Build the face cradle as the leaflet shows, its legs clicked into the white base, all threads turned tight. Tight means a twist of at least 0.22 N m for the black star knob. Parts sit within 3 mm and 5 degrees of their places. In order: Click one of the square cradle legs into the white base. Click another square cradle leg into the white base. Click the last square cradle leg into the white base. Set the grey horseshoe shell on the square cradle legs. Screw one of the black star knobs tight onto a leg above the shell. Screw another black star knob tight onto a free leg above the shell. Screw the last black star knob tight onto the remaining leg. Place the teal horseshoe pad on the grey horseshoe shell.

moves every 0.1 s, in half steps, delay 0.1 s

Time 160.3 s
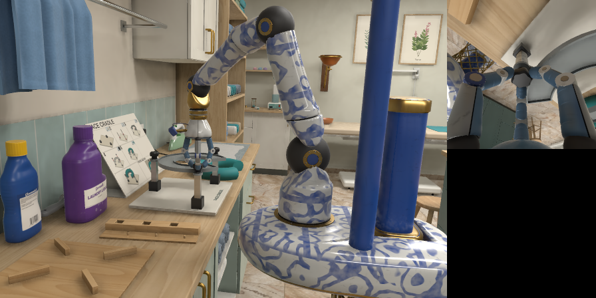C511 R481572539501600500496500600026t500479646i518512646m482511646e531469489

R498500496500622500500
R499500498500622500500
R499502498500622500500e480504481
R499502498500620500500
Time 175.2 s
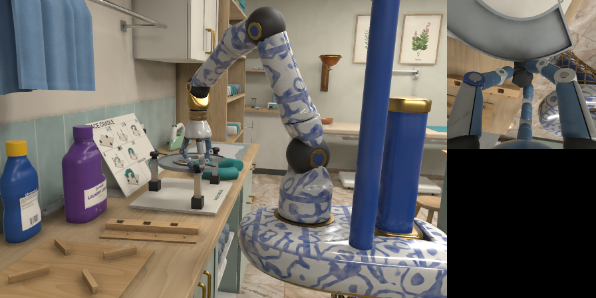C511 R480573539500600500593500464031t500477646i525502646m488520645e525470483

Ri502509500m489498501
Ri501510500m490496501
Ri500507501m494496501
Ri499504501m497497501
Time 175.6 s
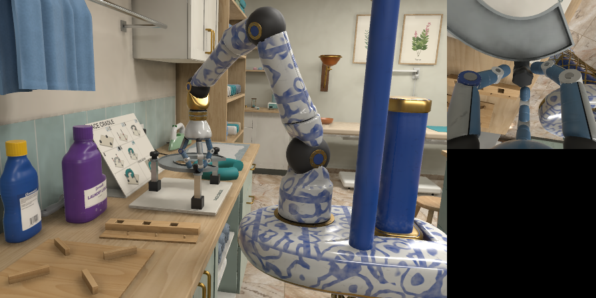C511 R480572539500600500593500464041t500472646i526511646m478518646e525470483

Rm498498500
R500498500500498500500
R500490500
R501478502500496500500t500496501i502501500m497501500
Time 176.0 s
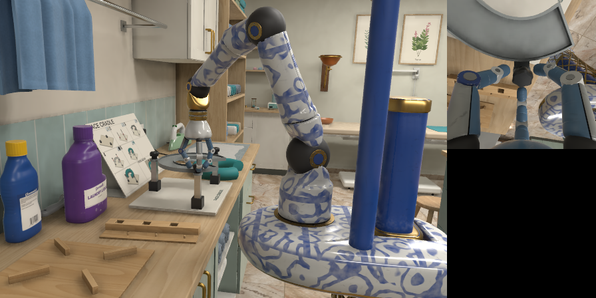C511 R480572539500600500593500464042t500471646i526515647m475515647e525470483

R496466514500486500500t500491501i507504500m492504500
R488462527500470500500t500486500i512507500m488507500
R477474545500444500500t500483500i515509500m485508500
R471488559500424500500t500487500i512507500m488507500
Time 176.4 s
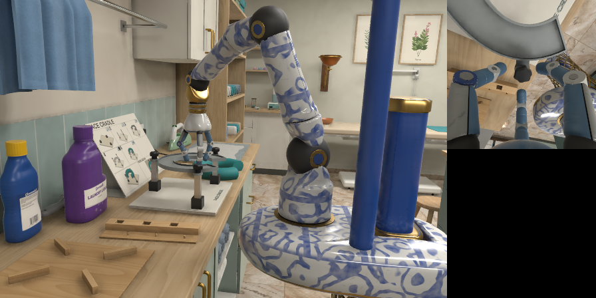C511 R479566541500600500597500475057t500463647i532518647m468518647e527470484

R472498561500422500500
R475500555500432500500
R483500539501450502500
R488500525501470502500
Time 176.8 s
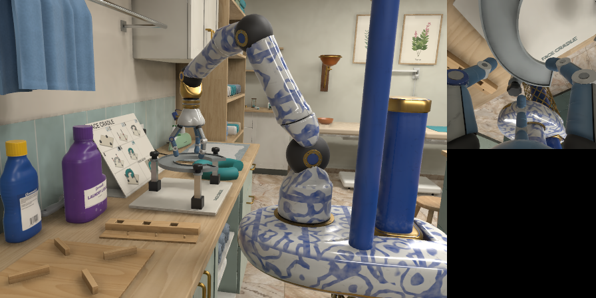C511 R473565553501600500596499528083t500450647i543525647m457525647e517474491

R495498512501486502500
hold
hold
hold
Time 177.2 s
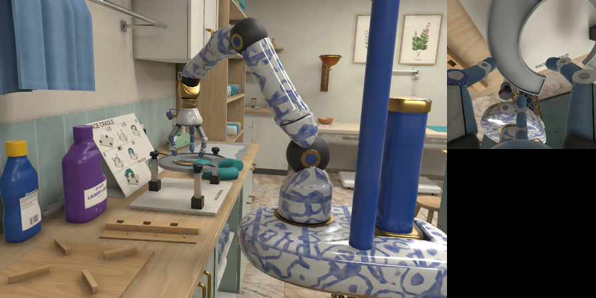C511 R472565557500600500591500541084t500450647i543525647m457525647e516475494

B500498500
B500492500
B500484500
B500476500
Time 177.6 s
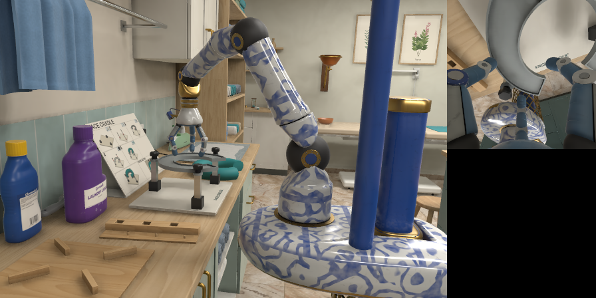C511 R472565558500600500591500541084t500450647i543525647m457525647e516475495

B500468500
B499461500
B499455500
B499450500
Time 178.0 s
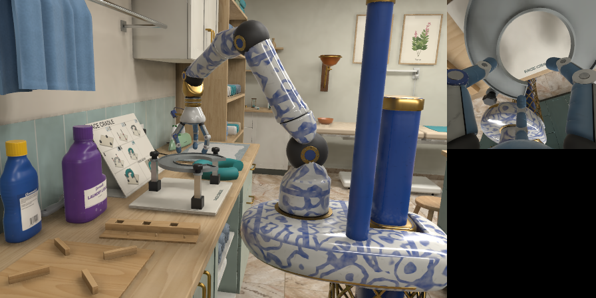C511 R474565568500600500591500541084t500450647i543525647m457525647e519475508

B500447500
B500444500
B499443500
B499443500
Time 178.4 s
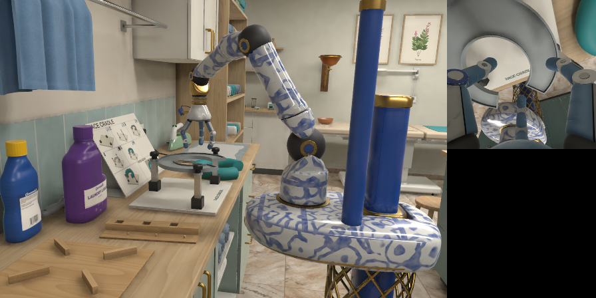C511 R478565593500600500591500541084t500450647i543525647m457525647e523475529

B499445500
B499449500
B499453500
B500458500
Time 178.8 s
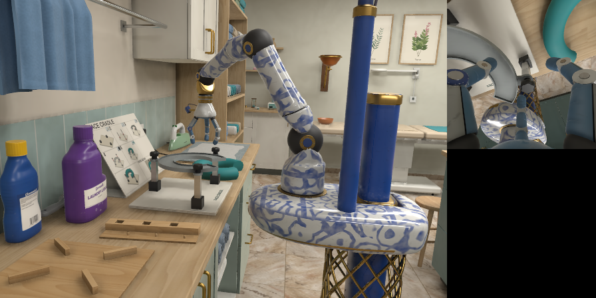C511 R482565613500600500591500541084t500450647i543525647m457525647e527475552

B500465500
R499500498 B500473500
B500480500
B500488500
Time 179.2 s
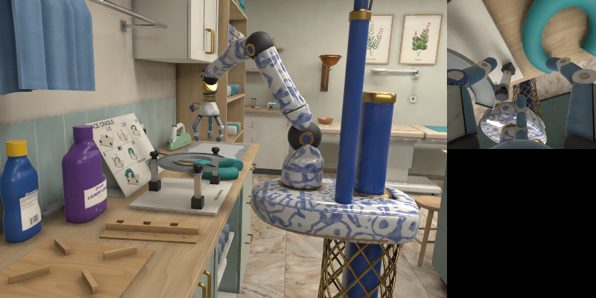C511 R485565630500600500591500541084t500450647i543525647m457525647e530475567

hold
hold
hold
hold
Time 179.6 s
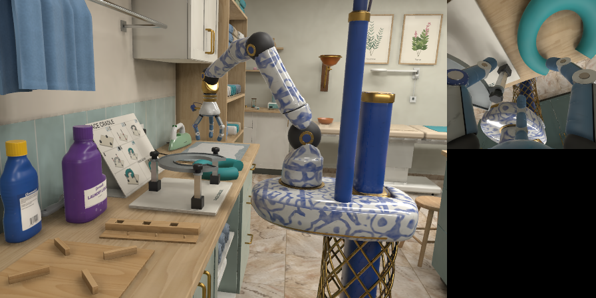C511 R486565633500600500591500541084t500450647i543525647m457525647e530475570

R496506509500496500500
R491516516500492500500
R481532536500486500500
R473544551500480500500
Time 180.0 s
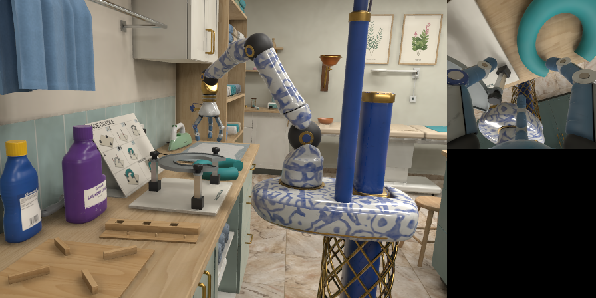C511 R485566635500600500590500544084t500450647i543525647m457525647e528477572

R467554564500476500500
R463562570501472502500
R464564575501472502500
R463564573501472502500
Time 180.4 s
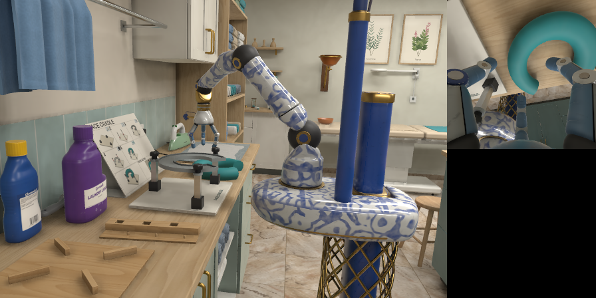C511 R478577648501600500581499558084t500450647i543525647m457525647e518487582

R464558568501472502500
R468552559502476504500
R480536543502484504500
R488522527501490502500
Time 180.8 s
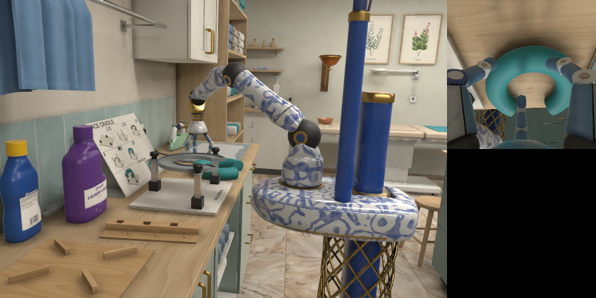C511 R471590662501600499568500573084t500450647i543525647m457525647e511501596

R493510513
hold
hold
hold
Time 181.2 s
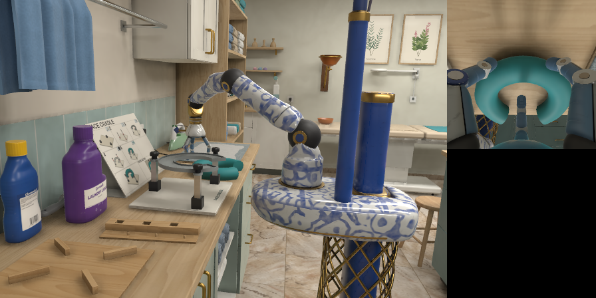C511 R469593665500600499565500576084t500450647i543525647m457525647e510505600

R502510504
R504524507
R504542507
R502554504t500503500i498499500m502499500
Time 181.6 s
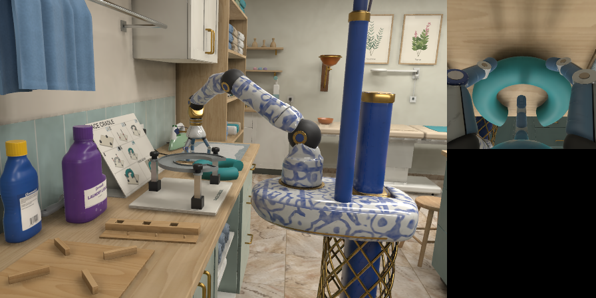C511 R470596666500600500565500576084t500450647i543525647m457525647e509506600

R500550500t500508500i493496500m507496500
R497534499t500512500i490494500m510494500
R500518500t500512500i490494500m510494500
Rt500512500i489494500m499501500
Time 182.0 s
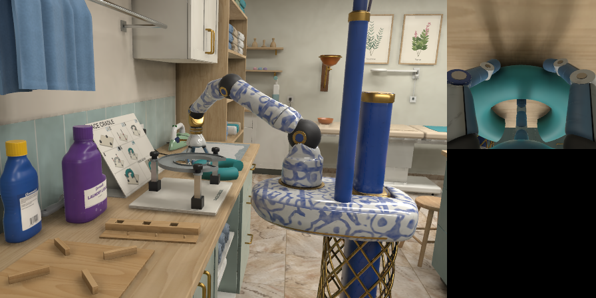C511 R470605667500600500565500576072t500457647i538522647m461523647e508510602

Rt500502499i498499499m501499499
Rt500506498i493497498m511494498
Rt500510496i488494495m521487494
R500496500t500515496i482492494m525485493
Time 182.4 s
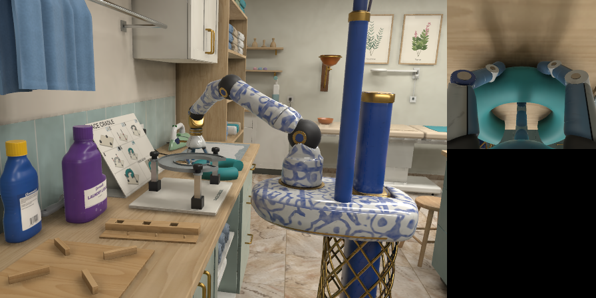C511 R470606667500600500565500576062t500463647i532517646m462522647e508511602

R500488500502498499500t500514496
R498478501503496496500i484496496m522486494
R497466499501496493500i485498496
R497454499500496491500m522485493
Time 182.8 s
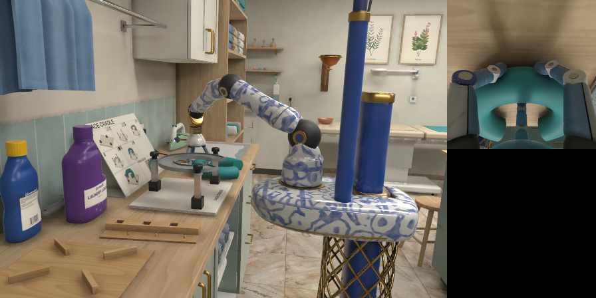C511 R470603667502600501564498577057t500467646i529514645m461523647e508510601

R499434498i485500496
R501416497
R500406491
R498402485
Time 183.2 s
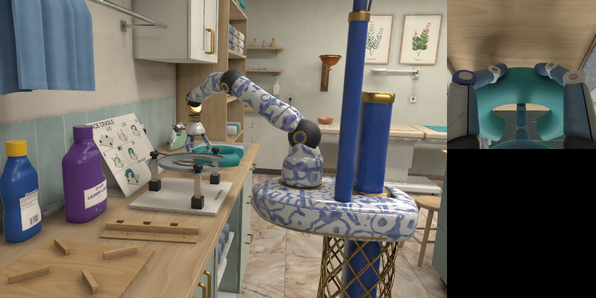C511 R470589666504600501563497578057t500467646i528515645m461522647e509506600

R495402475i485501496m523485493
R493404467
R488414454
R483426441
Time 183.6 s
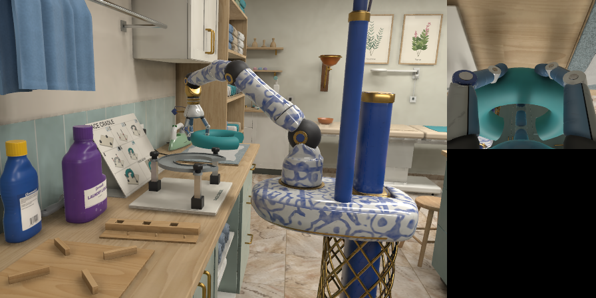C511 R468568661504600501563497578057t500467645i527516645m460522647e513498595

R481446424t499509497i487501496
R476466411
R475486404
R475498404
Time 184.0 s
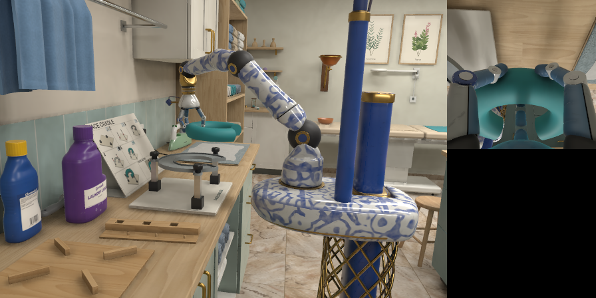C511 R463559644504600501563497578057t500468645i526516645m459522647e515490584

R475502404t499508497i488501497
R474502403
R474502403
R474504403e502492449
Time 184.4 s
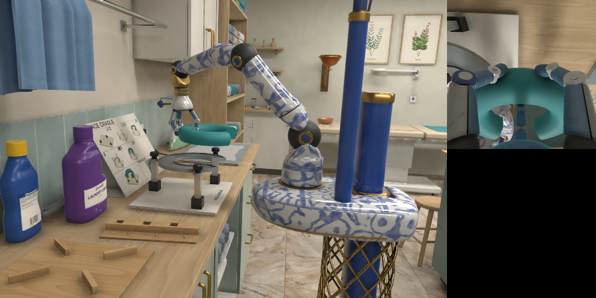C511 R458559623504600501563496578057t500467645i526517645m459522647e517484572

R474502403
R474504403t499508498i488502498m525486492
R475504404
R476502406
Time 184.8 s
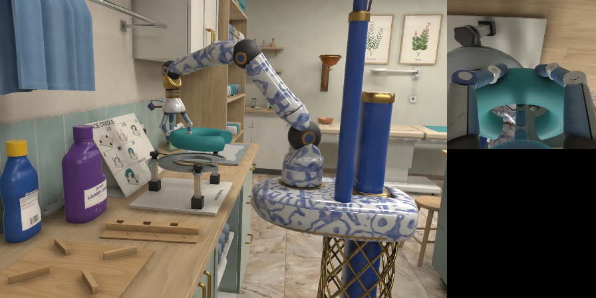C511 R452560602504600501563496578057t500467645i527517645m459522647e519482562

R476500411
R479502420
R483502441
R491500464
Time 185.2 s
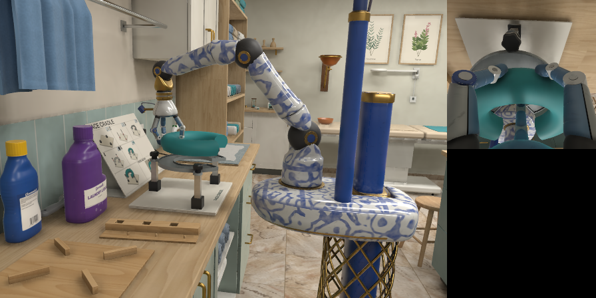C511 R448561586505600501563496578057t500468645i527517645m459522647e519482555

R498498483
R500498496
R500498500499498498500t499508498m526487492
hold
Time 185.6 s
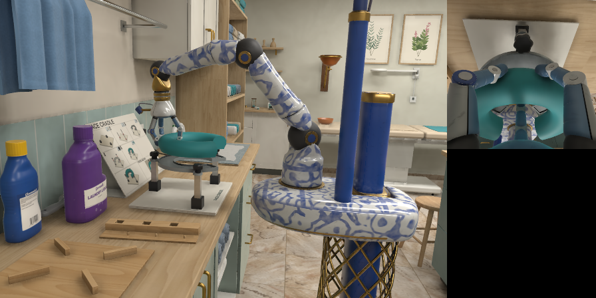C511 R447561581505600501563497578057t500468645i526517645m459522647e519482553

hold
hold
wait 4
R500508500500500496500
R498520501502502495500t499507498i487501496
